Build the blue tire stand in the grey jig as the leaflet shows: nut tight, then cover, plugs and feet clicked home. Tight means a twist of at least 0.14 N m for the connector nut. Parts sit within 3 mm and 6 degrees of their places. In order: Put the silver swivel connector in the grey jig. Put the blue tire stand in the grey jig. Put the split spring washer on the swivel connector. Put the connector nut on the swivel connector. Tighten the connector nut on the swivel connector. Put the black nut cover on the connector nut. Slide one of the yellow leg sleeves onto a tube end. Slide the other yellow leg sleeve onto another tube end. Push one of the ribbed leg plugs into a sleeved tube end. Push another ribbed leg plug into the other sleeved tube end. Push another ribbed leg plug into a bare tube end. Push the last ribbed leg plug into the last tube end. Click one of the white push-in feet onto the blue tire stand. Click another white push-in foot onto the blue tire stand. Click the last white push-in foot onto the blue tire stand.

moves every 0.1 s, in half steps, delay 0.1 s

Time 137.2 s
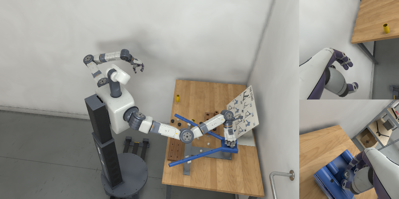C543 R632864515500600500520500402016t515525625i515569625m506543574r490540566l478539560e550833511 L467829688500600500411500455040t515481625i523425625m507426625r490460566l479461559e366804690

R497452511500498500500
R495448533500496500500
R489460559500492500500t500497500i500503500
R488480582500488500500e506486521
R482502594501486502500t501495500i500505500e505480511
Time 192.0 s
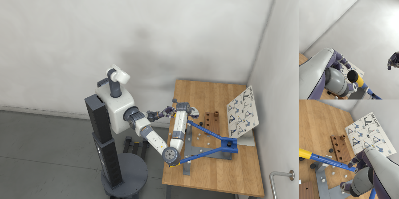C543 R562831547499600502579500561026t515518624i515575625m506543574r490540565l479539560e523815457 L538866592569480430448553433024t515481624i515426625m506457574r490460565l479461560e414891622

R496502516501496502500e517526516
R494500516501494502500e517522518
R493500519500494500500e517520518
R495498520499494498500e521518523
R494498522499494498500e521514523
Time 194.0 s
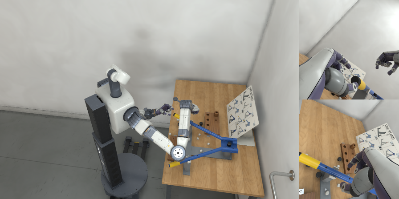C543 R568841564495600502564502577026t515518624i515575625m506543574r490540565l479539560e535829473 L529863601571488430445553435024t515481624i515426625m506457574r490460565l479461560e403891631

R571590555508466512500 L435462587525496530500
R573588553508464512500 L442462583526496532500
R575586554508464512500 L447462579526496532500
R578586557508464512500 L450462576526496532500
R576586558507466510500 L452466574526496532500
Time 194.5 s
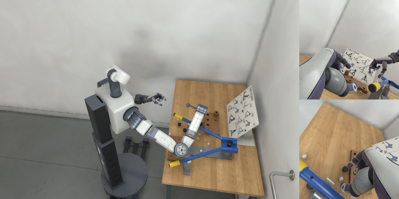C543 R585862578483598504538502593026t515518624i515575625m506543574r490540565l479539560e541842491 L515856621572522434433549444024t515481624i515426625m506457574r490460565l479461560e387879656

R572586557507470510500 L453466571526496534500e467400619
R564588553507474509500 L454468567526496534500e470384616
R544582540506480507500 L456468564528496534500
R525570524503484503500 L457468564528496534500
R509540510 L457468562528496534500
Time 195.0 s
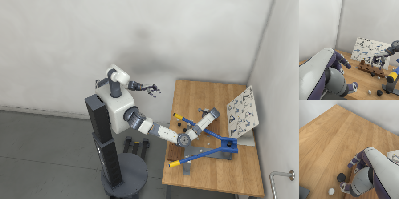C543 R598882589474597504518500598026t515518624i515575625m506543574r490540565l479539560e545847513 L503849638563555445422540451024t515481624i515426625m506457574r490460566l479461560e379852683

R503516503 L457468562526496534500
L457470564526496534500
R500500500500500500500 L459472561526496532500
L459472563526496532500
L457472564526496534500
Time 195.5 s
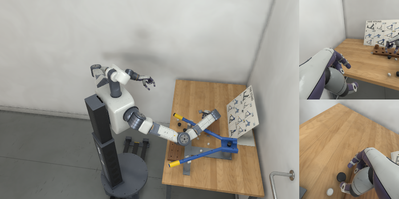C543 R598884589474597504516500599026t515518624i515575625m506543574r490540565l479539560e545847515 L492843653546581462415527455024t515481624i515426625m506457574r490460566l479461560e373825692

L456470566528496534500
L454470567526496534500
L453468569526496534500
L449468572526496534500
L447468579526496534500
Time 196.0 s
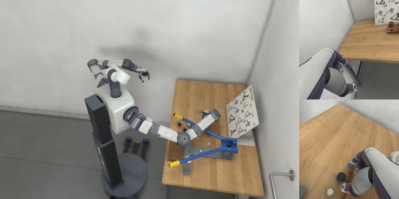C543 R598884589474597504516500599026t515518624i515575625m506543574r490540565l479539560e545847515 L480836671521596483411512456024t515481624i515426625m506457574r490460566l479461560e371815692

L444468582526496532500
L449470577523498529500
L457476564517498522500
L475486538510498514500
L490496515
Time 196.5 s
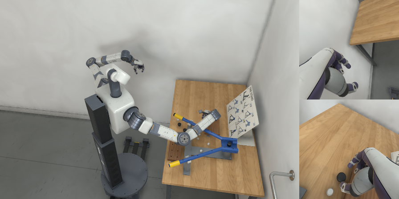C543 R598884589474597504516500599026t515518624i515575625m506543574r490540565l479539560e545847515 L467830688500600499411500455024t515481624i515426625m506457574r490460566l479461560e369812692

L499500502
hold
hold
R496518501
R495538504
R493550504
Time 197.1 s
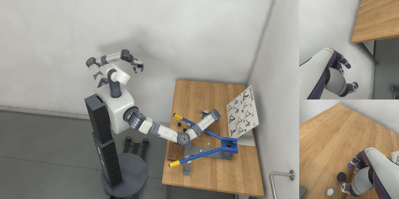C543 R597887589474597504516500599026t515518624i515575625m506543574r490540565l479539560e544848515 L467830688500600500411500455024t515481624i515426625m506457574r490460566l479461560e369812692

R494544502
R496528499
hold
hold
Rt500505500i500495500
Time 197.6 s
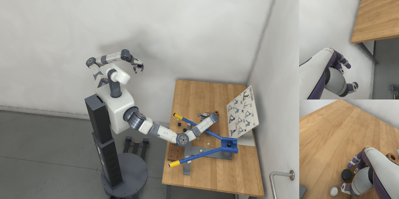C543 R596893590474597504516500599026t515518624i515575625m506543574r490540565l479539560e543851515 L467830688500600500411500455024t515481624i515426625m506457574r490460566l479461560e369812692

hold
Ri500495500
Rt500504500i500495500
Ri500495500
Rt500504500i500495500
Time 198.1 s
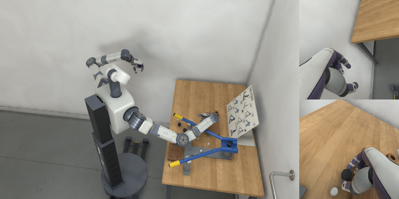C543 R596893590474597504516500599016t515525624i515567626m506543574r490540565l479539560e543851515 L467830688500600500411500455024t515481624i515426625m506457574r490460566l479461560e369812692

Rt500504500i500495500
Rt500502499i500497499
Rt500506498i501492497m500500499r500501499l500501499
Rt501512497i502488496m500500497r500500497l501500497
Rt501513497r500500497l501501497
Rm500500497r500500497
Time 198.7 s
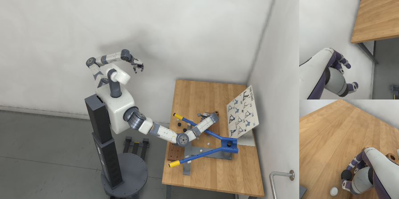C543 R597893590474597504516500599013t515526624i515564625m506543572r490540563l479539558e543851515 L467830688500600500411500455024t515481624i515426625m506457574r490460566l479461560e369812692

Rm500500497r500500497l501501498
Rm500500497l500500498
Rm500500497r500500497l500500498
hold
R502488499501500498500m500500497r500501497l500501498
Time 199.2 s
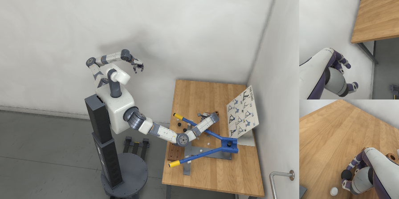C543 R596893590474597504516500599013t515526624i516564625m506544567r490540559l479540554e543851515 L467830688500600500411500455024t515481624i515426625m506457574r490460566l479461560e369812692

R503464497502498493500
R503434489505494486500m500500497l500501498
R500406477506488478500
R492394465508486471500m500501498r500501499l500501499
R485392454511484464500
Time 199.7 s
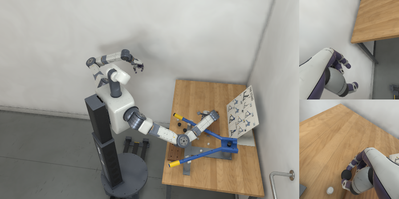C543 R597879587485599506511495599013t515526624i516564625m507544563r490541557l478541552e543847507 L467830688500600500411500455024t515481624i515426625m506457574r490460566l479461560e369812692

R479402446511486464500
R473412439511486464500m500501500r499502499e477472403
R465422435513488463500e467472395
R458432431515488463500
R457446433513490465500
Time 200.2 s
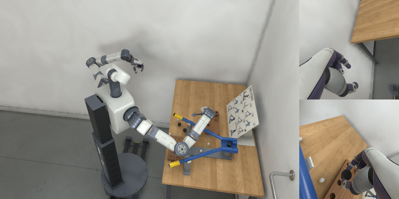C543 R592857573516597516496484599014t515526624i516564625m506545562r490543556l478542551e537841482 L467830688500600500411500455024t515481624i515426625m506457574r490460566l479461560e369812692

R458458439510492470500
R462470446510492475500e445444407
R464476454508494477500e445450420
R464480458509494479500e443490443
R464486460507496479500e441548473
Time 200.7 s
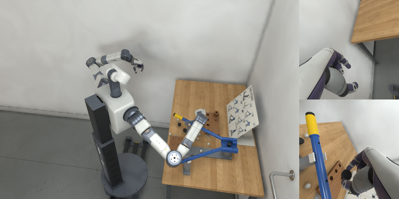C543 R583848560538589526486478597014t515526624i516564625m506545562r490543556l478542551e523832461 L467830688500600500411500455024t515481624i515426625m506457574r490460566l479461560e369812692

R465488456507498479500e436578487
R457488443510498475500
R445488428512498468500
R433490417513498463500
R428494414510500462500
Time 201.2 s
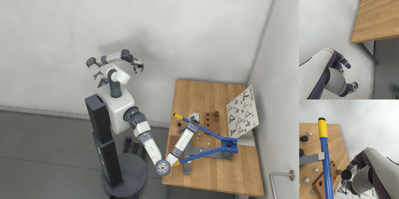C543 R573844546556575534477474594014t515526624i516564625m506545563r490543556l478542551e500856460 L467830688500600500411500455024t515481624i515426625m506457574r490460566l479461560e369812692

R426498413510502462500
R424502413510504462500
R421506410510504462500
R419510410508504462500
R417512409507506465500e359538576
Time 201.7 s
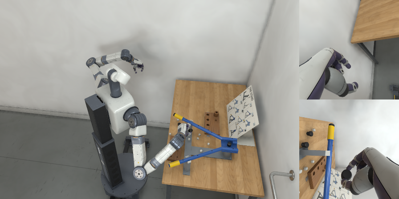C543 R555842525578550538471474592014t515526624i516564625m506545563r490543556l478542551e464875472 L467830688500600500411500455024t515481624i515426625m506457574r490460566l479461560e370812692

R417516411505506467500t502513497e368518572
R420518412505506472500e386506567
R419520410506506476500e406502565
R422522414504504484500
R422526412
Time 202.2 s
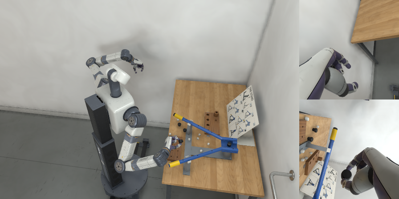C543 R536845503590527535470478593014t516526624i516565625m506545563r490543556l478542551e437877487 L467830688500600500411500455024t515481624i515426625m506457574r490460566l479461560e369812692

R422530414
R422536414
R425544417e462480506
R428552418e468480503
R438560428
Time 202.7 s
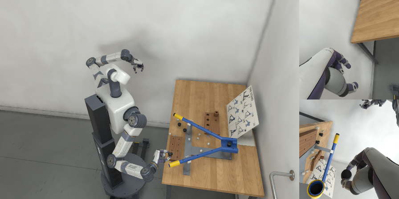C543 R517853481590526535470479593014t516526624i516565625m506545563r490543556l478542551e426872490 L467830688500600500411500455024t515481624i515426625m506457574r490460566l479461560e369812692

R454564440
R484558465
R513544486
R521524500
hold
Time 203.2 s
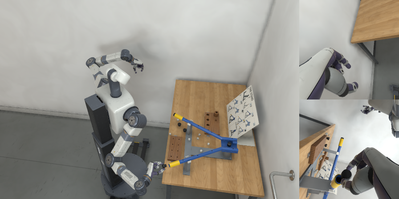C543 R511865471590525535470478593014t516526624i516565625m506545563r490543556l478542551e428873490 L467830688500600500411500455024t515481624i515426625m506457574r490460566l479461560e369812692

hold
hold
R511504503500498500500t502515496i502487496
R522504506t502519495i502483495
R525504508t502519494
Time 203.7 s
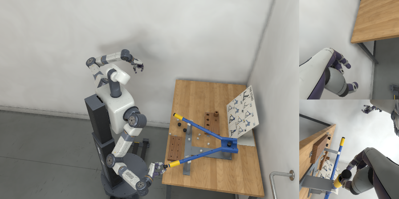C543 R513866472590526536469478593013t516527624i516564625m506545563r490543556l478542551e429873490 L467830688500600500411500455024t515481624i515426625m506457574r490460566l479461560e369812692

R521500507t502519494i503482494
Ri503481494
hold
hold
R509500504t501522493i504476492
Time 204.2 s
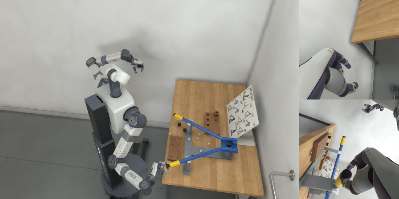C543 R516866473590526536469478593013t516528624i515565625m507545563r490543556l478542551e431874489 L467830688500600500411500455024t515481624i515426625m506457574r490460566l479461560e369812692

R518500505t503535485i507465483m500500501r500500501
R523500508t504539482i508461480
R521502507t505541481i509460479
R521502507
R525500510r500500499
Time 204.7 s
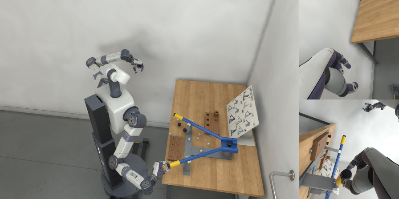C543 R519866473590526536469478593011t516529624i515564625m507545563r490543556l478542551e432875489 L467830688500600500411500455024t515481624i515426625m506457574r490460566l479461560e370812692

hold
R521502507
R512502505
R502502501
R496502499
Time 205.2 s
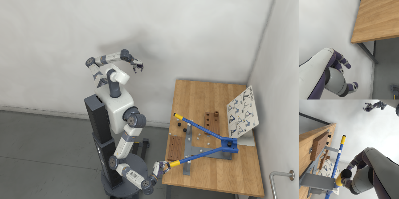C543 R519866474590526536469478593012t516528624i515564625m507545563r490543556l478542551e432875489 L467830688500600500411500455024t515481624i515426625m506457574r490460566l479461560e369812692

R491502498
R491502498
hold
R493500498
R495500497500500500500i509459478m500500499
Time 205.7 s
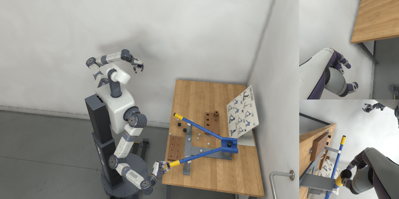C543 R518866474590525536469478592011t515529624i515565625m507545563r490543556l478542551e432875489 L467830688500600500411500455024t515481624i515426625m506457574r490460566l479461560e369812692

hold
Rt502521493i504477492
R499500498t500499500i500499500m500500501
R499502498500500500500t500498500i500502500
Rt500496500i500504500
R500500500t500491500i500508500m500500502r500499502l500499501
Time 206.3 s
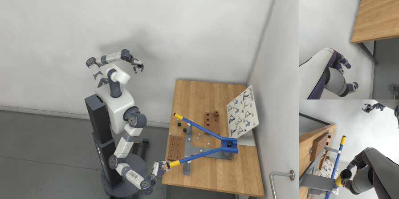C543 R518866473590525536469478592015t515527624i515568626m507545563r490543556l478542551e432875489 L467830688500600500411500455024t515481624i515426625m506457574r490460566l479461560e369812692

Rt500492500i501508499m500499506r500497503l501498505
Rt500496500i501504499m500498508r500498506l500499503
R500500500i500500499m500499507r500499503l501498503
Ri500499500m500500504r500500502l501498503
R498500499m500500502r500500502
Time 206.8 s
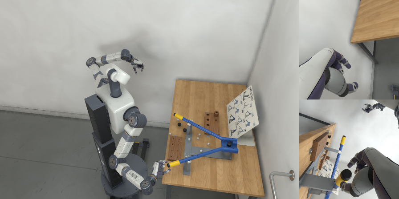C543 R518866473590525536469478592025t515519624i515575625m507543572r490540561l478539555e432875489 L467830688500600500411500455024t515481624i515426625m506457574r490460566l479461560e369812692

R484492494t500499500m500500502
R468484488r500500502l500500502e476484494
R458478485r500500502
R463474487r500500502l500501501
R486468495r500500502l500501501
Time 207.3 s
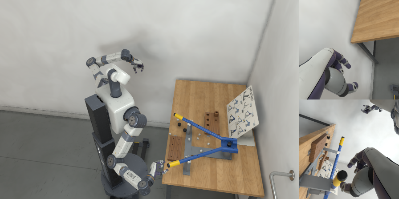C543 R512863471590525536469478592026t515519624i515574625m507544574r490540564l478538559e427872488 L467830688500600500411500455024t515481624i515426625m506457574r490460566l479461560e370812692

R514462505
R532448512
R535440513
R530438510
R519450507
